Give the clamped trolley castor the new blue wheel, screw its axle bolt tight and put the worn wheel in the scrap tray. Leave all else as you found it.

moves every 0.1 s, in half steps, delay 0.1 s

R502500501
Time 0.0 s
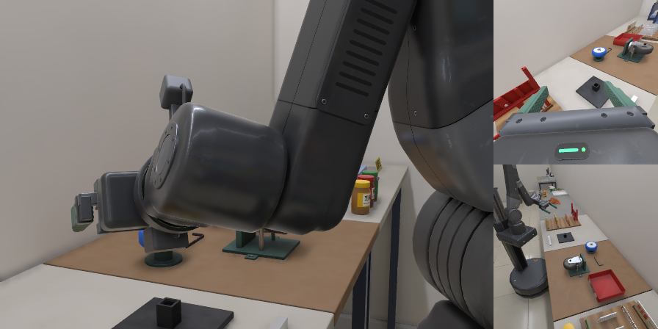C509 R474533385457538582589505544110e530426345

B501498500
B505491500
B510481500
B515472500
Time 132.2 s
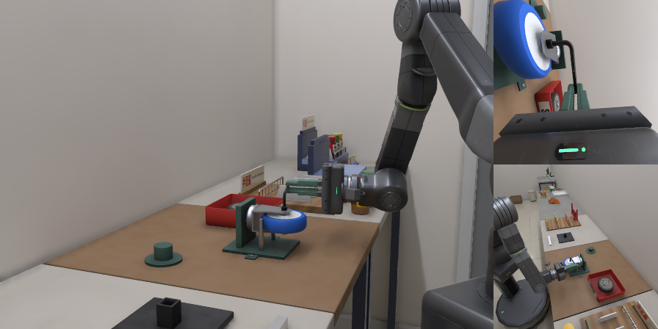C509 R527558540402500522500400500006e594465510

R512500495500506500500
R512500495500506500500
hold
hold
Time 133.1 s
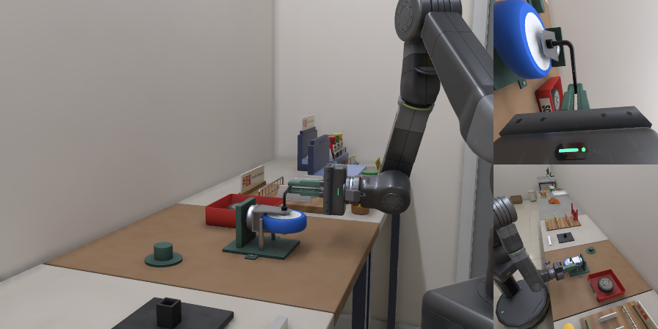C509 R528558539404499529501400500006e594465510

hold
R510500494500504500500
R513500493498508499500
hold
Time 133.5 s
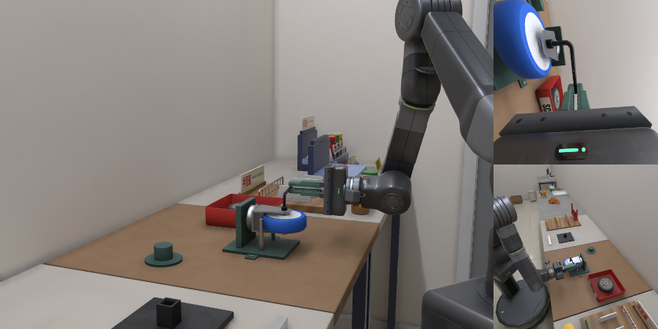C509 R529558539405499532501400500006e595465509

hold
R510500494500500500500
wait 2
R505500496500496500500
R502500497500492500500
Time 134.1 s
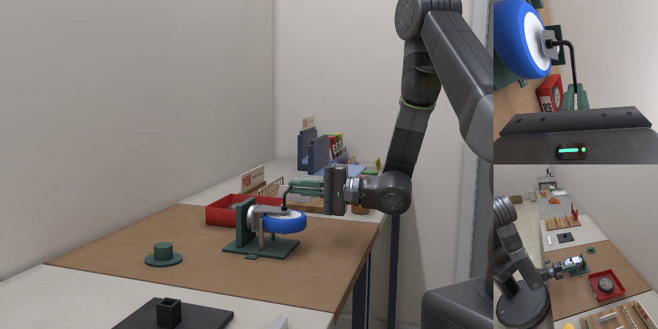C509 R528558539405500532500400500006e594465509

R499500497500492500500
R497500498500490500500
R497500498500492500500
R498498499500494500500
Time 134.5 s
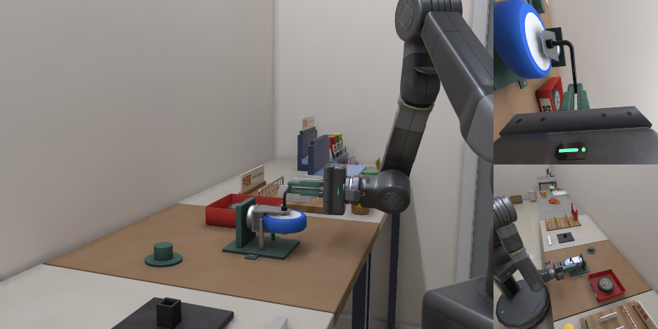C509 R528558540404500527500400500006e594465510

R499498497
hold
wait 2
R501494498
R501490498
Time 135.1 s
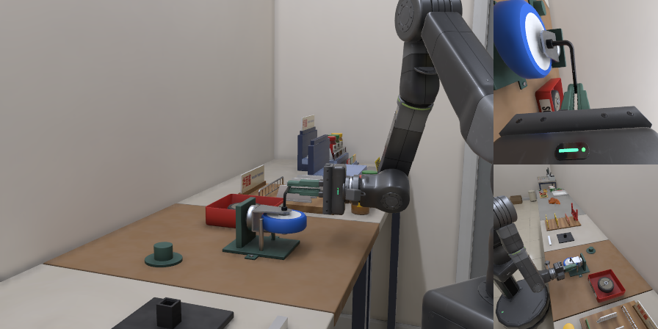C509 R528558540403500526500400500006e594465509

R501488498
R501490498
hold
hold
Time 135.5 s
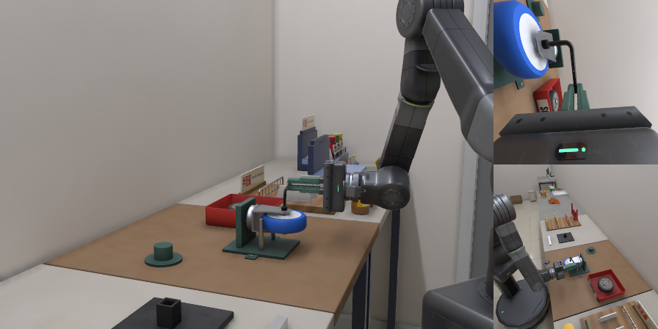C509 R528556540403500525500400500006e595463508

hold
R497484496
R495466497
R487448495
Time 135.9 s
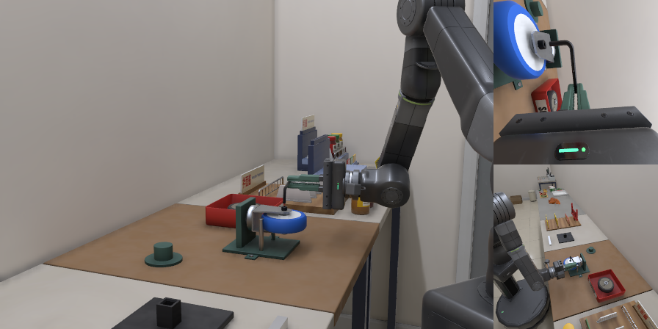C509 R527553540403500525500400500006e595460506

R479440493502498501500
R471440491508492498500
R467446489517482494500
R457440483530468492500
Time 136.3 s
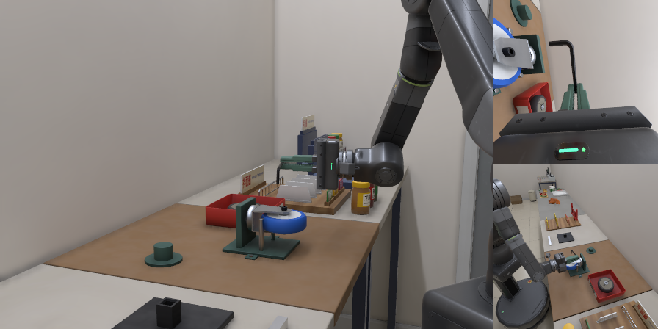C509 R522542538402500521499400496006e594453499

R445434479540458486500
R437434474548450483500
R437442474551446483500
R437460474551446483500
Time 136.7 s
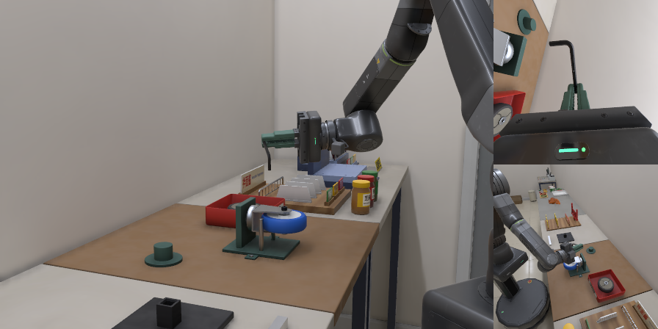C509 R509527533402511485496409460006e588446488

R434476475553446484500
R434498475553446484500
R439518478551446483500
R447538480551446483500
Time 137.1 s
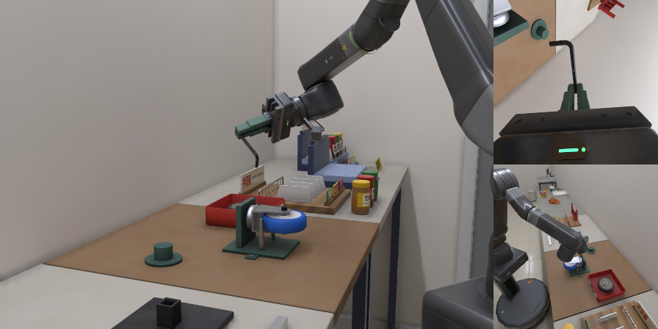C509 R496526529414531459507428431006e580447486

R452550483554446482500
R458558486554446482500
R465562489554446482500
R470566492554444482500
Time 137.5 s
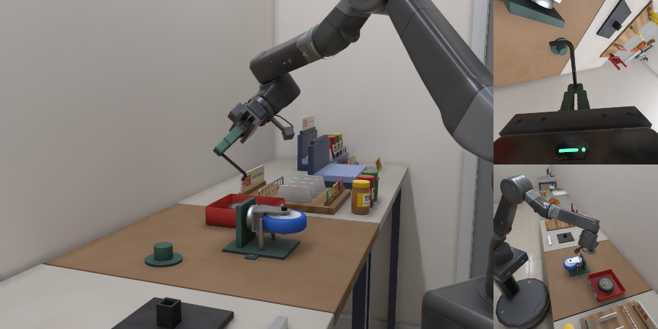C509 R485539526444564447535460415006e562456486

R473568494553446484500
R475572495553446484500
R474574497554446482500
R472578501554446482500
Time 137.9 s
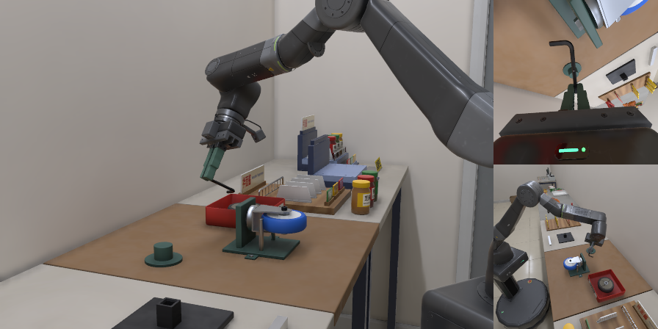C509 R479554525474588460565485426006e548464482

R471580502553446484500
R473586503550450484500
R476586502545454484500
R481574501535466487500
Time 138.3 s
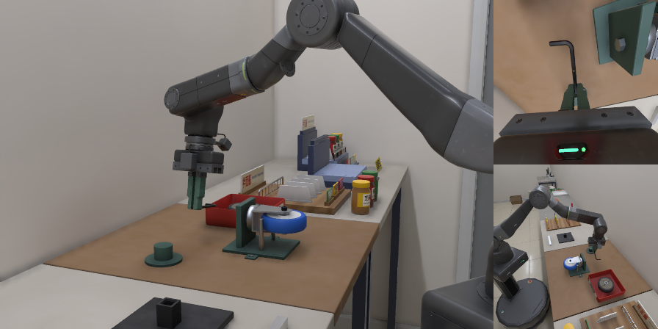C509 R473570526494599485586498449006e538470476

R487560502524478493500
R493552501513488498500
R497552498
R498542499
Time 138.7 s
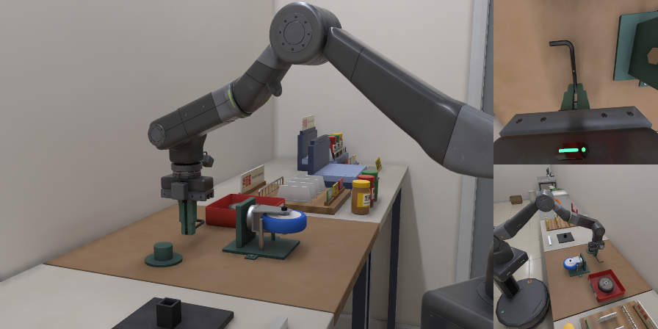C509 R470585526500600500593500463006e530479473

R501530498
R503516499
R503508499502500501520
R503502499
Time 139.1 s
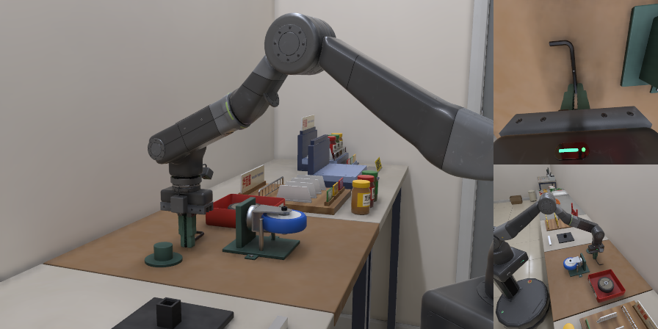C509 R470590526500600500593500463006e528481474

R504500497500500500500
hold
R503500499
hold
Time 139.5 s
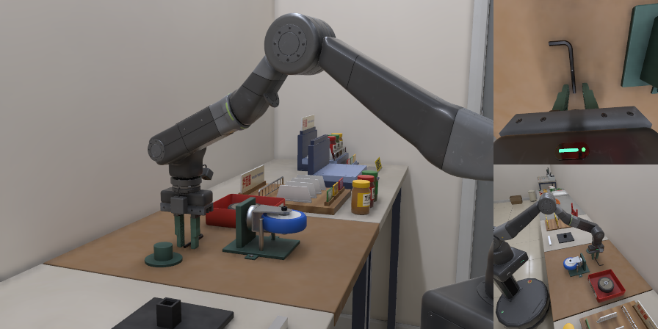C509 R470590526500600500593500463026e528481473

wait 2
R503484499
R504466497
R504436493502506505500
R503410486504512509540
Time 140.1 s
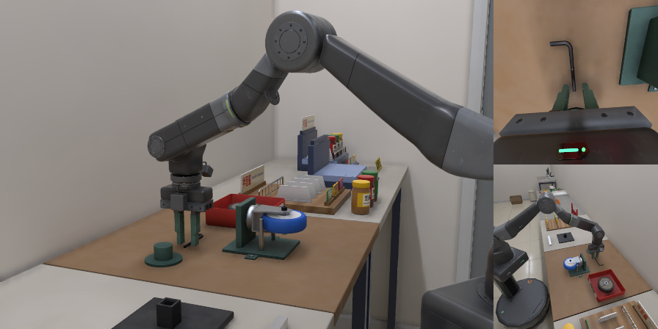C509 R470587526500600500593500463026e529479473

R509394471506518515540
R513392457506522517540
R517396445507526520540
R521402438506528522540
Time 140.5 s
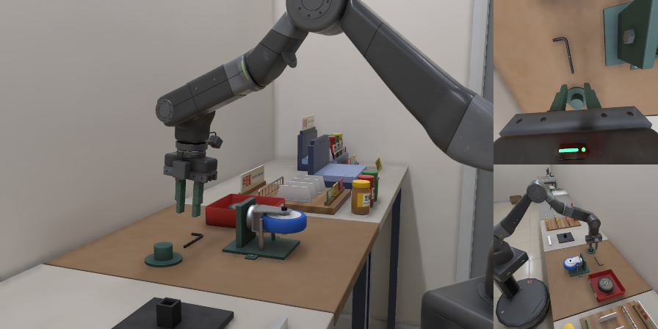C509 R471564519488599505586513450053e542457462

R532406435505530524540
R544412438507530524528
R565426445508530523500
R583440454507528520500
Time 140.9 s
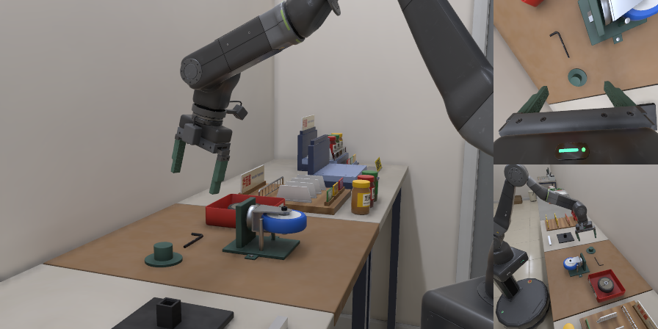C509 R479544505473595515569530433110e561438448

R598456468505526519500
R602468477505522516500
R589482488504516514500
R566492496502510508500
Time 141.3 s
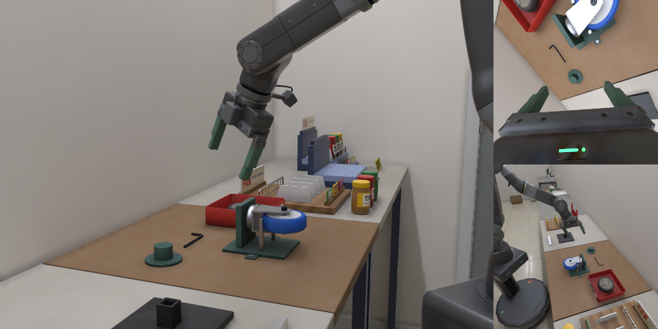C509 R499536499464590524551541424110e582428439

R541498500501506503500
R522498501
R512500500500502500500
R509500500
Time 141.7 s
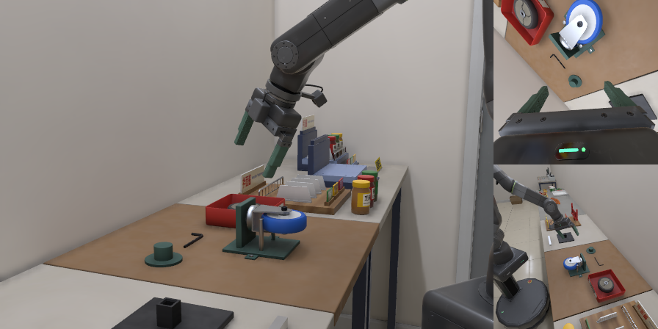C509 R507535499462589526547543423110e586427438

hold
R503498499
hold
hold
hold
